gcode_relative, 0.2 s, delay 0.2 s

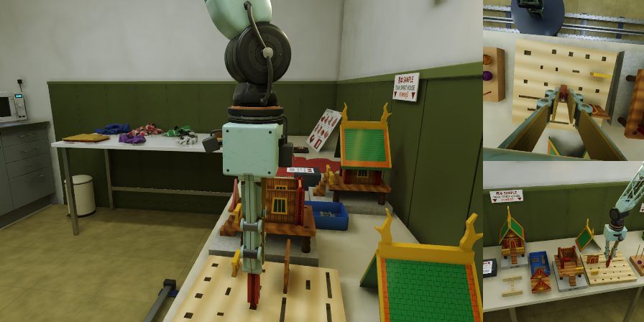R 276 -545 134, 0 0 -100, 100 -6 0, 19. Camera -219 -596 427, 96 14 -23, 15 -99 0

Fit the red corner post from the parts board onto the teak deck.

G91 G1 X34.3 Y2.8 Z33.1 A0.0 B0.1 C4.6 S0.3
